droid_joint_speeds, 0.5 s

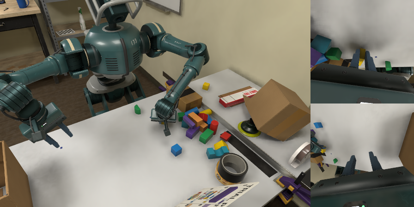R joints 101 66 -80 84 111 -106 15, 452 -371 232, -5 30 -95, 16 -94 -31, 40. L joints 97 10 -116 83 119 -92 30, 380 69 31, -44 28 -85, -58 -81 3, 16. Torso joints 262. Base. Camera 999 -353 744, -67 41 -63, 52 85 0

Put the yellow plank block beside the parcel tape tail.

[0.00, 0.00, 0.00, 0.00, 0.00, 0.00, 0.00, 0.64, -0.03, -0.01, -0.01, -0.02, -0.02, 0.01, 0.00, 1.00, 0.000, 0.000, 0.000, 0.000]
